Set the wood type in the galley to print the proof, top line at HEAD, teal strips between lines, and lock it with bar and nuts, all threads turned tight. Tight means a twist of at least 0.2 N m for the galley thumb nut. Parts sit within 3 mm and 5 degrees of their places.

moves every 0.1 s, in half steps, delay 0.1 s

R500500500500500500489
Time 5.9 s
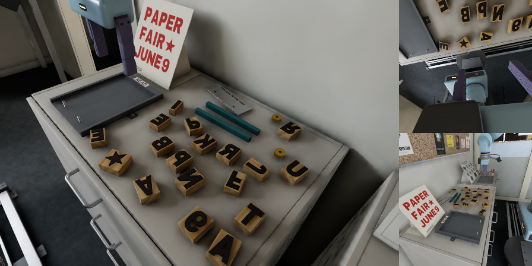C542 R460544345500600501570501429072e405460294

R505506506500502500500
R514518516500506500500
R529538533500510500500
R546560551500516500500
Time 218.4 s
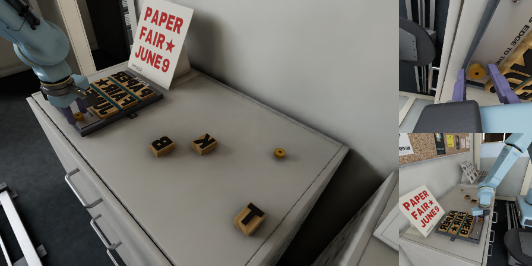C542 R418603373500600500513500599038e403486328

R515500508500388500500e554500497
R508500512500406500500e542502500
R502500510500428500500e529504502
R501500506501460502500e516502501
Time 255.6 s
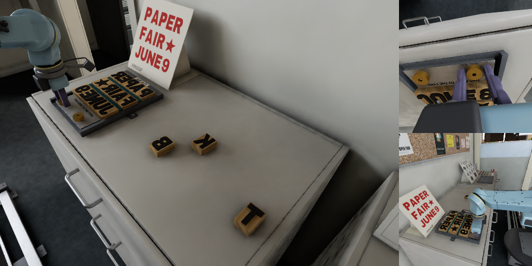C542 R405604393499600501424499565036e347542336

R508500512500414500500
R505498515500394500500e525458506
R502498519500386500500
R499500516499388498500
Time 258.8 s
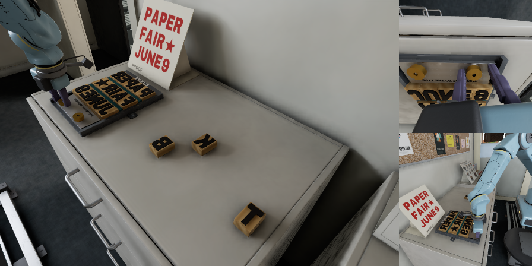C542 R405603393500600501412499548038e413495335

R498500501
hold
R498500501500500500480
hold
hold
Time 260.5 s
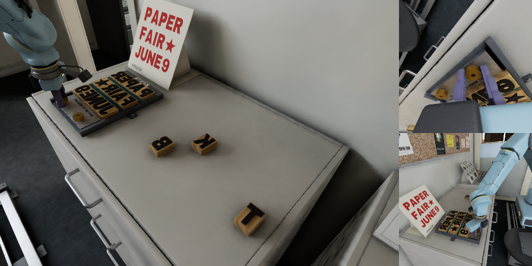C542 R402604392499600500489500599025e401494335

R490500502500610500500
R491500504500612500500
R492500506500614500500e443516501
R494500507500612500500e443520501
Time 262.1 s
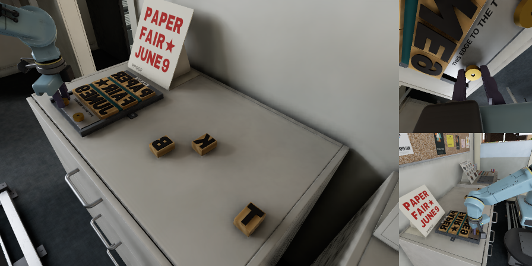C542 R402604398500600501499501400025e363517337

R507502492501614502500e470544503
R507502492500610500500e469544499
R505502491500612500500e471546498
R504502489500608500500e472544498
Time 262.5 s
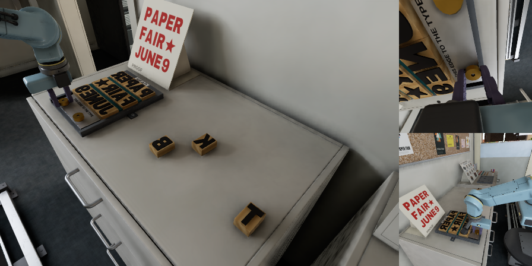C542 R405604397499600500418500443025e356526338

R502500490502594499500e477538498
R502502490502572499500e481532498
R500502496500540500500
R501502497500516500500
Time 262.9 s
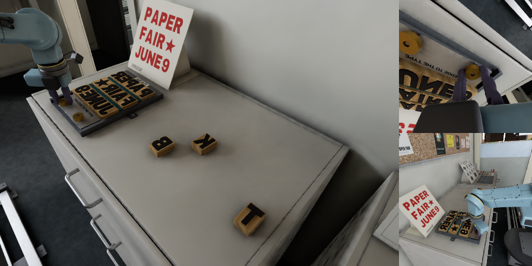C542 R405604395499600501400499508024e351534337

hold
hold
R500502496500534500500
R499502494500560500500
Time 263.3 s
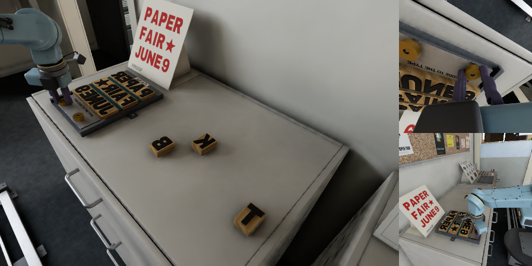C542 R405604395499600501401499513024e351535337

R499502494500546500500
hold
hold
hold
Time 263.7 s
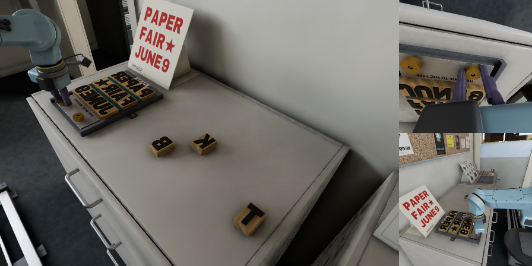C542 R405604394499600501408499539025e349538337

R502502499497504499510
hold
hold
R498498501
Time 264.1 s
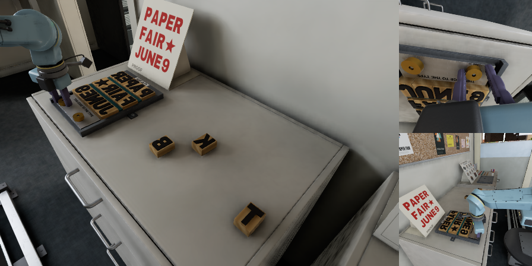C542 R405604394500600500409499541035e349538337

R500496500
R504492498
R505478497
R502458499
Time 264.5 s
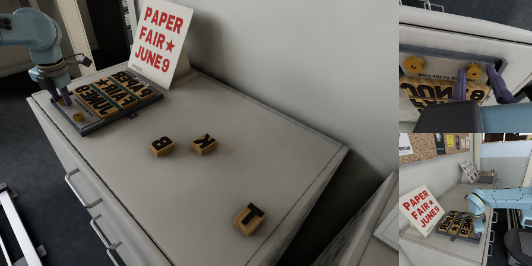C542 R405603394500600500409500541035e349538337

R507444492500492500537
R519442480500476500500
R535440461500456500500e516428483
R547436445500436500500e526410476
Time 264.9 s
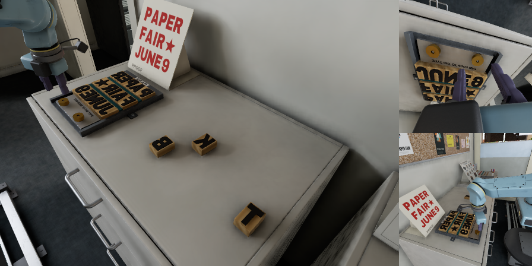C542 R408591390500600501404499529050e351528335

R556438436500424500500e537398471
R563444428500418500500
R561456429498420501500
R558462431498422501500
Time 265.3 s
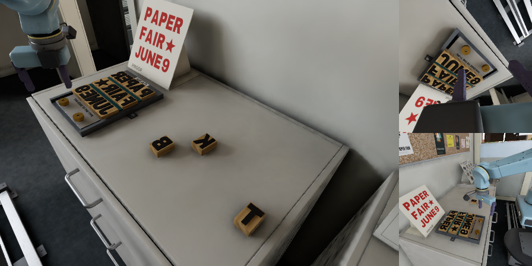C542 R419580378500600501402500481072e358507328

R547472445499436498500
R533480462499456498500
R517490481498476501500
hold
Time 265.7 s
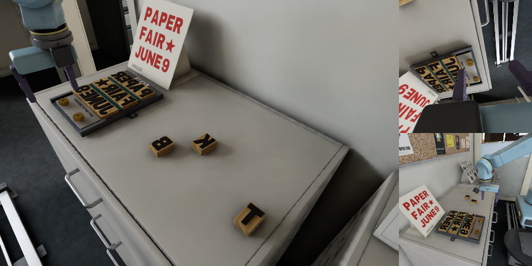C542 R430573366500600501423500436072e369491321

hold
R500502500
hold
R500500500
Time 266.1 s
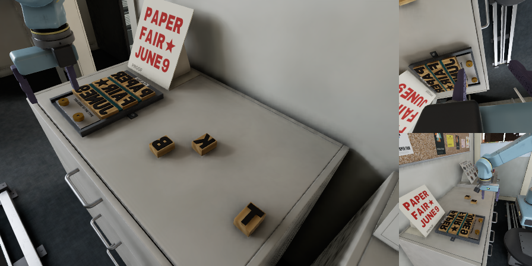C542 R430573365499600500424500435072e370489321

hold
hold
hold
hold
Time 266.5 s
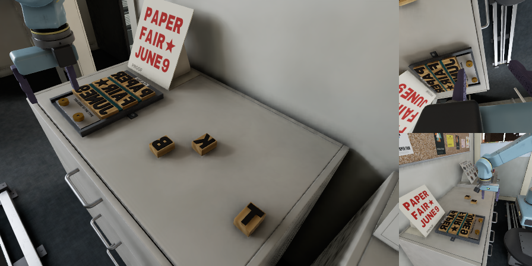C542 R430573365499600500424500435072e370489321

hold
hold
hold
hold
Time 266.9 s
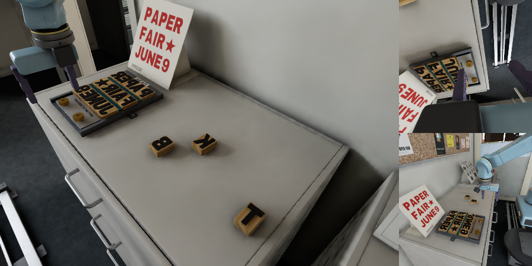C542 R430573365499600500424500435072e370489321

done
